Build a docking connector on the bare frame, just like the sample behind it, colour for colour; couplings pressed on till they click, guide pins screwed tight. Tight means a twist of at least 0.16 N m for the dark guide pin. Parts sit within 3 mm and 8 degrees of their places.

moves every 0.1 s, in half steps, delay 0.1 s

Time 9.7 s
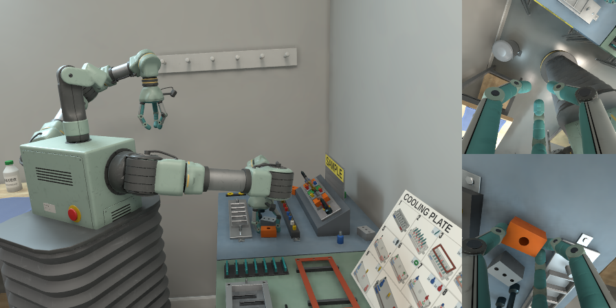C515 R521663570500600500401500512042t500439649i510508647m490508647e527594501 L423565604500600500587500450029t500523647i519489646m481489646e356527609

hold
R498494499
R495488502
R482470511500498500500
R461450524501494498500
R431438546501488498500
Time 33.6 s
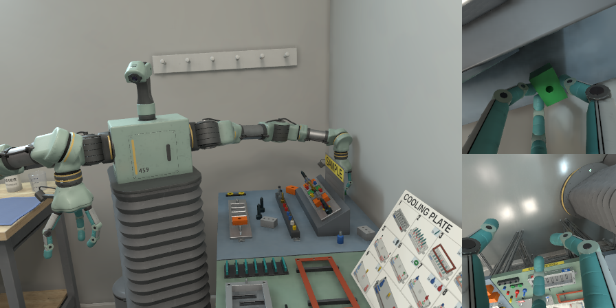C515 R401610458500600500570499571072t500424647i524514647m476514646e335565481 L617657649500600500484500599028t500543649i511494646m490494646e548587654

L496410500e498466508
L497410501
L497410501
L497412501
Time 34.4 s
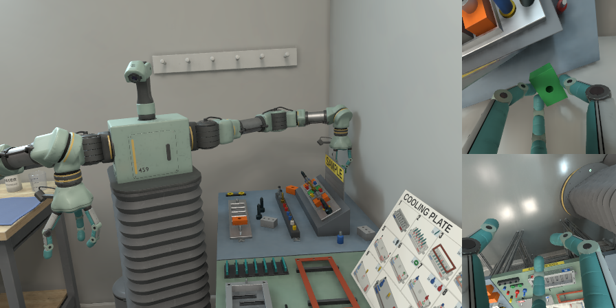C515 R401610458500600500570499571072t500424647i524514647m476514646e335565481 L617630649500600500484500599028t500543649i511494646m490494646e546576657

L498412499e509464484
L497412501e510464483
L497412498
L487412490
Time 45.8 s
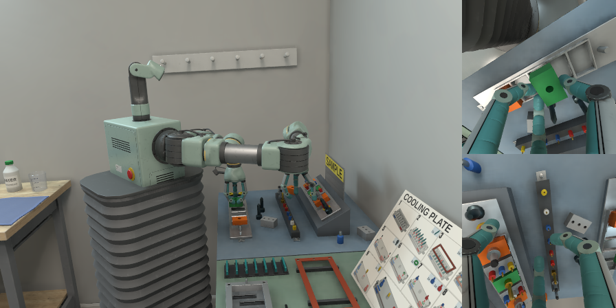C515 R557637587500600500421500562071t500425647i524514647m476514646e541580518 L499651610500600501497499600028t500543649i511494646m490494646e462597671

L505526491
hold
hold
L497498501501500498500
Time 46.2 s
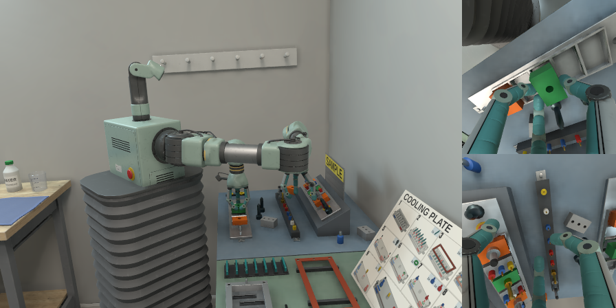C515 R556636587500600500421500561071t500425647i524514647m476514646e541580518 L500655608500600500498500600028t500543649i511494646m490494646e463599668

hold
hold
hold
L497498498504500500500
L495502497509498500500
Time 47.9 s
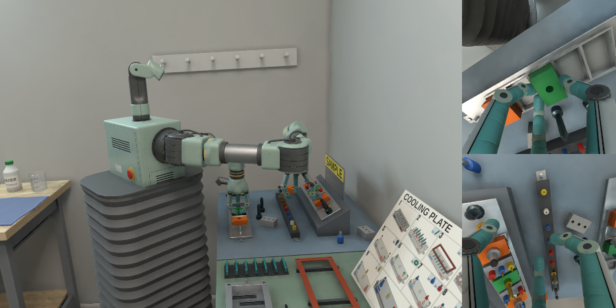C515 R556636587500600500421500561071t500425647i524514647m476514646e541580518 L500660608499600505497495600028t500543649i511494646m490494646e464601665

hold
hold
hold
L495498502
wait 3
Lt500515500i505497500m495497500
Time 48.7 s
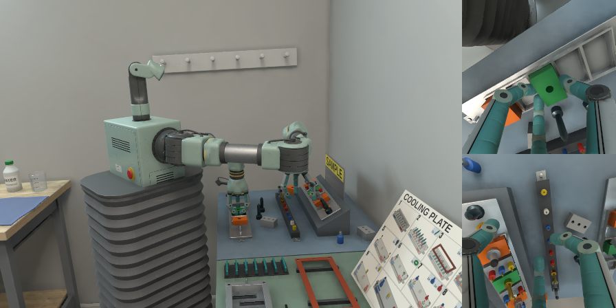C515 R557637587500600500421500562071t500425647i524514647m476514646e541580518 L500660608500600505497495600028t500543649i511494646m490494646e464601665

Lt500518500
Lt500519499i505497499
Lt500510498i505497499m495497499
Lt500500499i505497500m495497499
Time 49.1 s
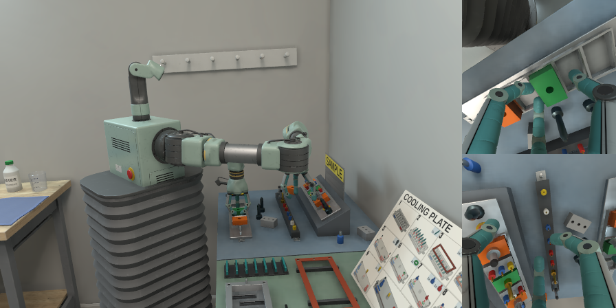C515 R556636587500600500421500562071t500425647i524514647m476514646e541580518 L500660608499600505497495600048t500562648i515491645m486491646e464601665

Lt500495500i507496501m495497500
Lt500493499i507496501m493496501
Lt500494499i505497501m494497501
Lt500495500
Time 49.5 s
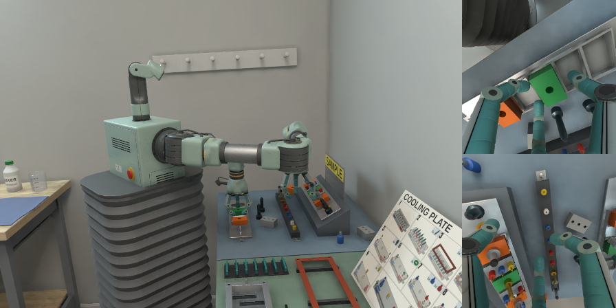C515 R557636587500600500421500561071t500425647i524514647m476514646e541580518 L500660608499600505497495600055t500557647i522487646m479487646e464601665

Lt500497500
hold
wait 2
L497480501
L496460503
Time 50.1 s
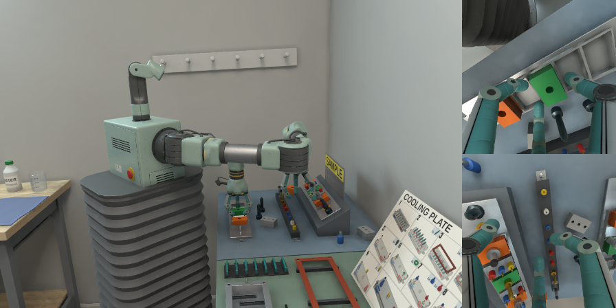C515 R556636587500600500421500562071t500425647i524514647m476514646e541580518 L500660608499600505497495600056t500552647i524486646m476486646e464601665

L496442516
L492438539
L488448578498500499500
L484466615
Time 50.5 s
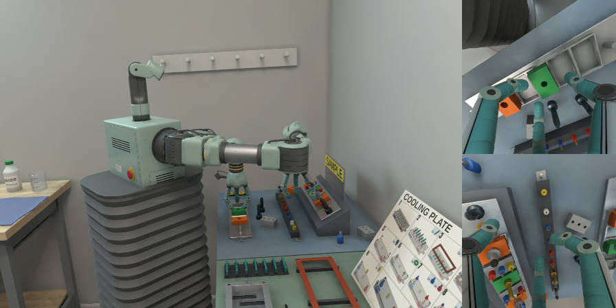C515 R557637587500600500421500562071t500425647i524514647m476514646e541580518 L499653611500600505497495600056t500552647i524486647m476486646e464596667

L480486645
L478504662496500500500
L478516669
L478526669
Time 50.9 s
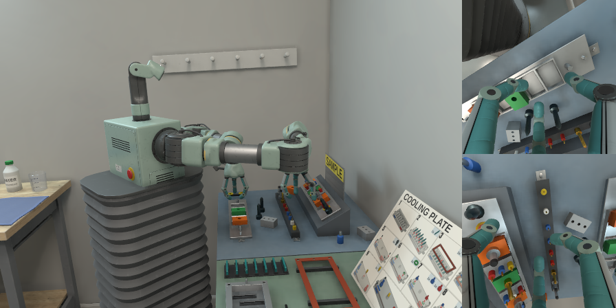C515 R556636587500600500421500561071t500425647i524514647m476514646e541580518 L497650632500600503497497600056t500552647i524486647m476486646e455593683

L477532668497502501500
L478536666
L478538662498502499500
L480538654498500499500
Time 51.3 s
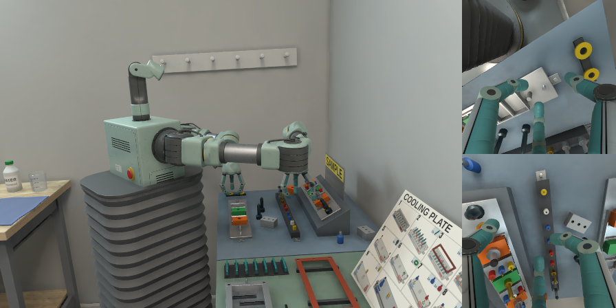C515 R556636587500600500421500562071t500425647i524514647m476514646e541580518 L494656658500600501498499600056t500552647i524486647m476486646e440594699

L480534629
L484528599498500499500
L489516560
hold
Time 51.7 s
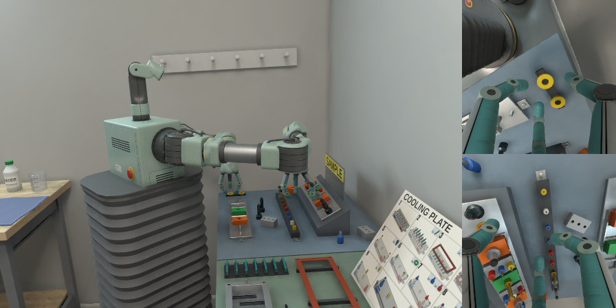C515 R556636587500600500421500561071t500425647i524514647m476514646e541580518 L492661677500600500498500600056t500552647i524486647m476486646e428595706

hold
hold
L497498501
hold
Lt500489500i496502500m504503500
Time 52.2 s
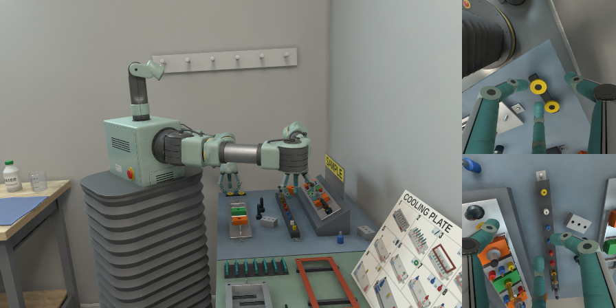C515 R557637587500600500421500562071t500425647i524514647m476514646e541580518 L491662680500600500498500600056t500552647i524486647m476486646e426596707

Lt500482501
Lt500483501
Lt500484500
Lt500486499
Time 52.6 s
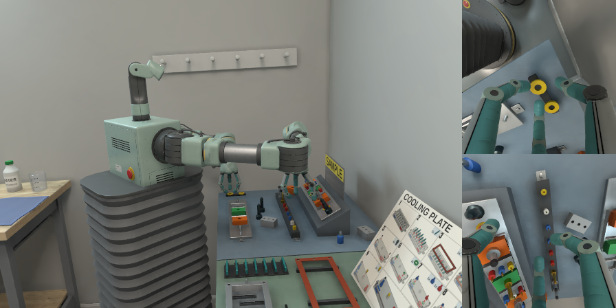C515 R556636587500600500421500562071t500425647i524514647m476514646e541580518 L491662680500600500498500600038t500535648i520488646m480489646e426596707

hold
hold
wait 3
L498506499
L498514499
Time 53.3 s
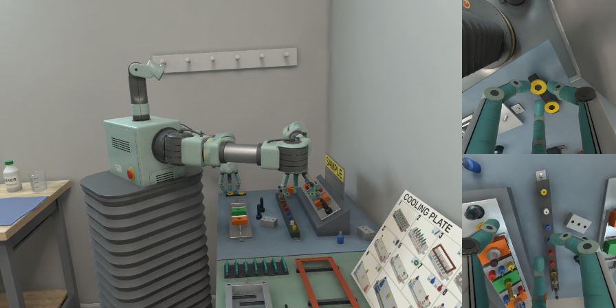C515 R556636587500600500421500562071t500425647i524514647m476514646e541580518 L491662680500600500498500600030t500523647i520488646m480489646e426596707

L497514498
hold
L496502500
hold
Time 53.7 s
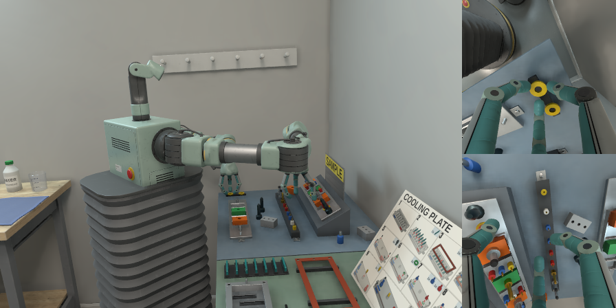C515 R556636587500600500421500562071t500425647i524514647m476514646e541580518 L491664680500600500498500600030t500523647i520488646m480489646e426597707

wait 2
Lt500495500i496502500m504502500
hold
Lt500494500i496503500m504502500
Lt500494500i496503500m504502500
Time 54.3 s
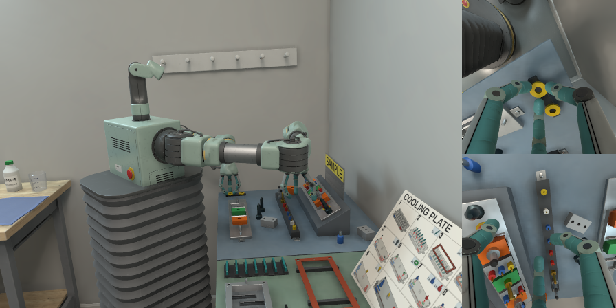C515 R556636587500600500421500562071t500425647i524514647m476514646e541580518 L491664680500600500498500600024t500519647i518490647m482490646e426597707

Lt500494500i496503500m504502500
Lt500494500i495503500m504502500
Lt500494500i495503500m500499500
Li499500500m500500499
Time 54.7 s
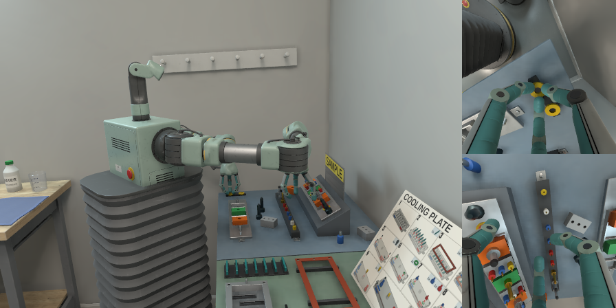C515 R556636587500600500421500562071t500425647i524514647m476514646e541580518 L491664680500600500498500600014t500512647i515492647m485492647e426597707

Lt500496498i494503497m505503498
Lt500493495i490506494m510506495
Lt500491494i487508492m513508494
hold
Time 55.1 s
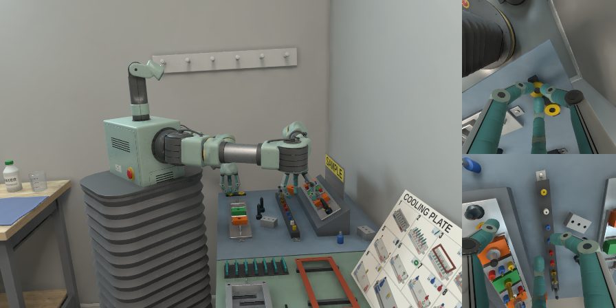C515 R556636587500600500421500562071t500425647i524514647m476514646e541580518 L491664680500600500498500600014t500511647i514491648m485491647e426597707

L497500501
L497496501
L499486493
L502470480
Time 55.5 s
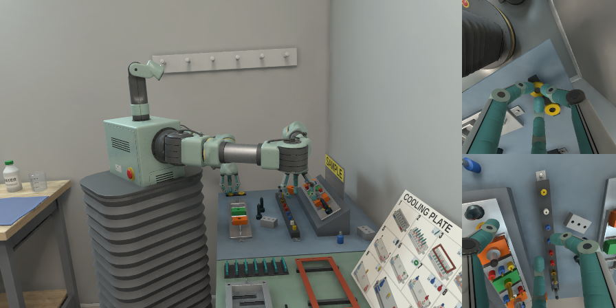C515 R556636587500600500421500562071t500425647i524514647m476514646e541580518 L491664680500600500498500600014t500511647i514492648m486492647e426597707

L507454456i492505496
L515446428t500496498
L521450402t500502503i503499503m498499503
L525458381t500500503i501500503m499500503
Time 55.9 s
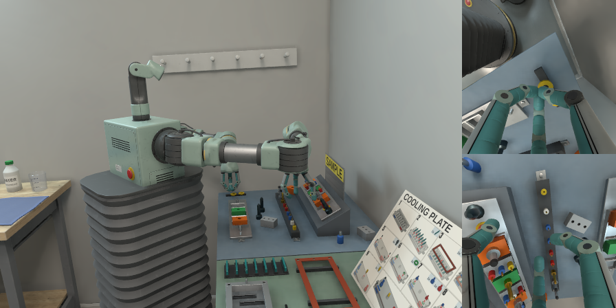C515 R556636587500600500421500561071t500425647i524514647m476514646e541580518 L492659675500600500498500600000t500506644i507496644m493496644e429594706

L527470375t500498502i499501502m501501502
L527482378t500497500i497502500m504502500
L522496395500498500500i495503500m505503500
L516512419t500495498i496503498m504503498
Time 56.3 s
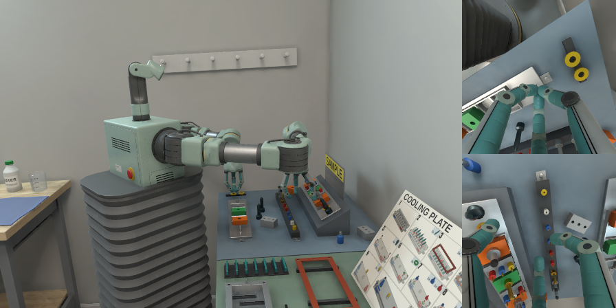C515 R557637587500600500421500562071t500425647i524514647m476514646e541580518 L497653657500600500498500600001t500507648i508495647m492495647e440592699

L509520448t500494497i494503496m505503496
L504520472i494503496m506503496
L501514489
Li495504497
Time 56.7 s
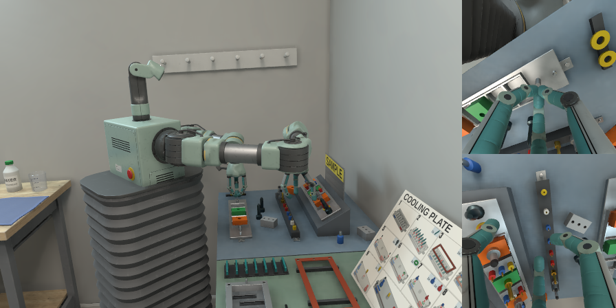C515 R557637587500600500421500561071t500425647i524514647m476514646e541580518 L500656646500600500498500600000t500506647i507495647m493495647e447595692

hold
hold
hold
Lt500503500i503499500m497499500
hold
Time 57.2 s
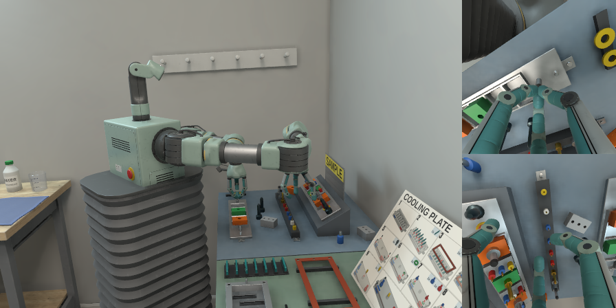C515 R556636587500600500421500561071t500425647i524514647m476514646e541580518 L500657646500600500497500600000t500506647i507495647m493495647e447596692

L496498500t500503500i503499500m497499500
Lt500503500i503499500m497499500
Lt500503500i503499500m497499500
Lt500503500i503499500m497499500
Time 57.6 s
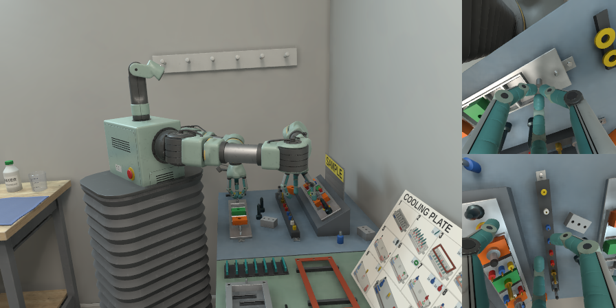C515 R556636587500600500421500562071t500425647i524514647m476514646e541580518 L500657646500600500498500600007t500510647i511494647m489494647e447596692

Lt500503500i503498500m498498500
Lt500503500m498498500
Lt500503500i502498500m498498500
Lt500503500i502498500m497499500
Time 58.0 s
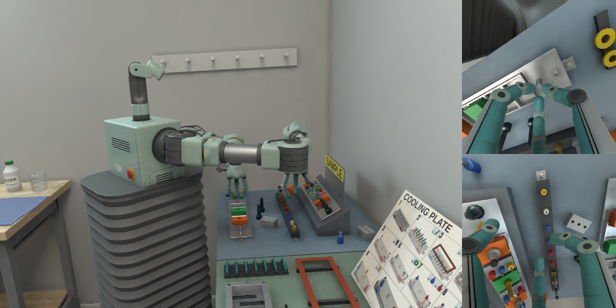C515 R556636587500600500421500562071t500425647i524514647m476514646e541580518 L500657646500600500498500600014t500514647i514492647m487492647e447596692

Lt500503500i503499500m497499500
Lt500503499i503499499
Lt500503499m498498499
Lt500503499i503498500m497498499
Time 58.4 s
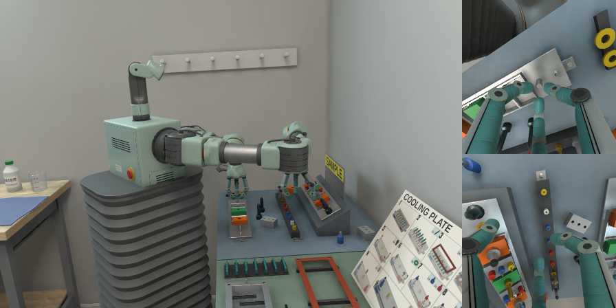C515 R556636587500600500421500562071t500425647i524514647m476514646e541580518 L500657646500600500497500600020t500517647i516491646m484491647e447596692

L498498503t500504500m497498500
L501498526
L506498554
L512500594
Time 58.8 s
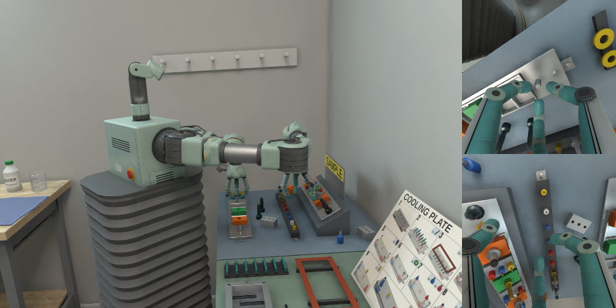C515 R556636587500600500421500562071t500425647i524514647m476514646e541580518 L500657647500600500498500600027t500522646i519489646m481489646e447596692

L517504624500502500500
L519510642
L520514644
L516520622
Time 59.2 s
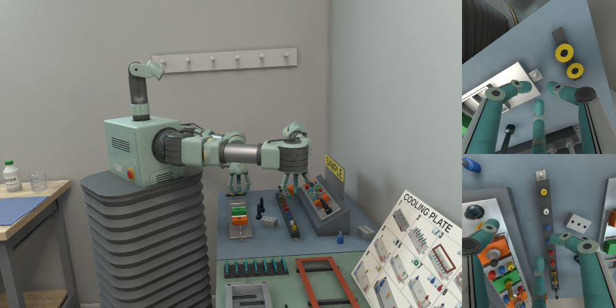C515 R556636587500600500421500562071t500425647i524514647m476514646e541580518 L503658665500600500498500600028t500522646i519489646m481489646e441594697

L511522591
L504518555
hold
hold
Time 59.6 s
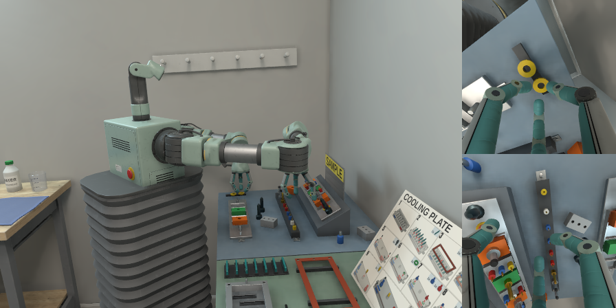C515 R557636587500600500421500562071t500425647i524514647m476514646e541580518 L505662679500600500498500600028t500522646i519489646m481489646e438594700

hold
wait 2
L497506501
L497512501
L497512501
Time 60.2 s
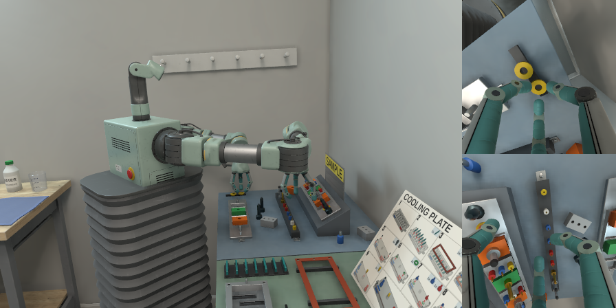C515 R556636587500600500421500562071t500425647i524514647m476514646e541580518 L505662680500600500498500600028t500522646i519489646m481489646e438594700

hold
hold
hold
hold
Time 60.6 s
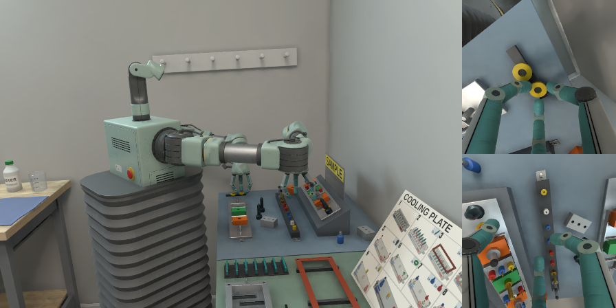C515 R556636587500600500421500562071t500425647i524514647m476514646e541580518 L505664680500600500498500600028t500522646i519489646m481489646e438596700

L496500500t500495500i496502500m504502500
hold
L496500500t500495500i496502500m504503500
Lt500495500i496502500m504503500
L497498498t500501500i501500500m502501500
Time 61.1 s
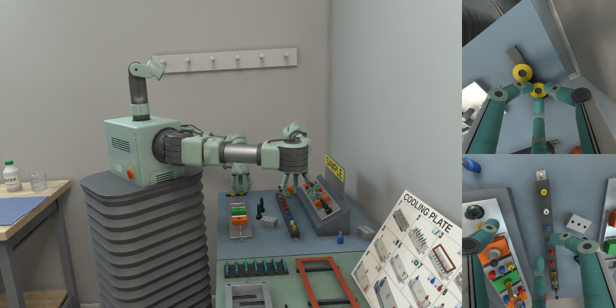C515 R556636587500600500421500562071t500425647i524514647m476514646e541580518 L505664680500600500498500600019t500517647i516491647m484491647e438596700

Lt500497499i495503498m505503498
Lt500493497i491506496m509505496
Li491505496
Li491505496m509504496
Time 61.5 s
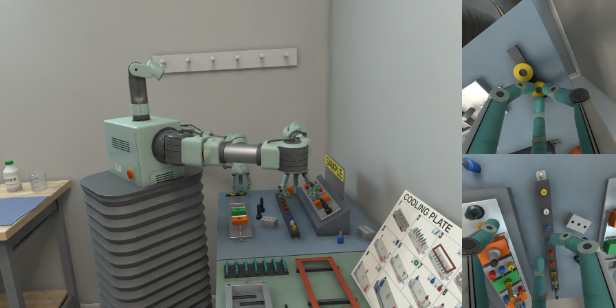C515 R556636587500600500421500562071t500425647i524514647m476514646e541580518 L505664680500600500498500600014t500514646i514492646m486493646e438596700

Lt500493497i490505495m510505495
Lt500492496i488506494m511506494
L497496501
L497490498
L495472481e506496497
L490452457t500494497i490505495m509505495
L484442418t500495498i492504496m508504496
L477442382
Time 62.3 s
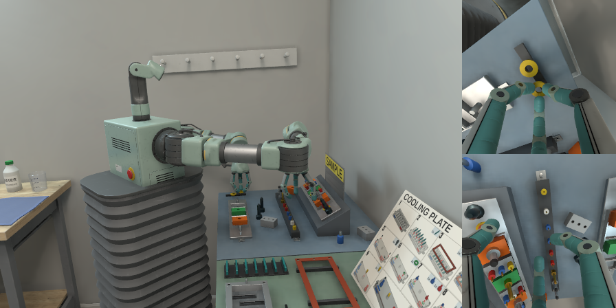C515 R557637587500600500421500561071t500425647i524514647m476514646e541580518 L504660677500600500498500600015t500514646i514492646m486493646e438595700

L475454357
L473470352
L477494374499498502500
L480512404
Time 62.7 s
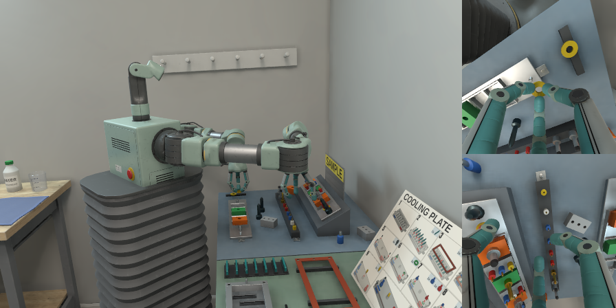C515 R556636587500600500421500562071t500425647i524514647m476514646e541580518 L501654656500600501498499600015t500514646i514492646m486493646e443593697

L487522442
L492518470
L494510490498500499500
hold
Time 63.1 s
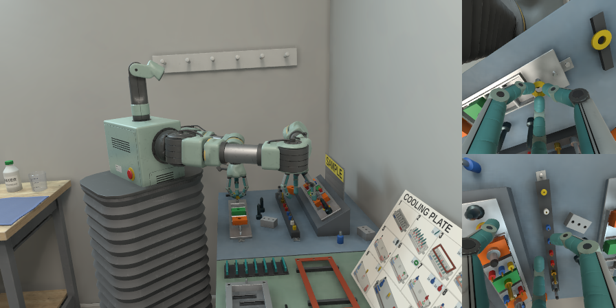C515 R557637587500600500421500562071t500425647i524514647m476514646e541580518 L500657646499600500497500600014t500514646i514492646m486493646e447596692

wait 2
L497498501
L497500501
L497504501
L496506500
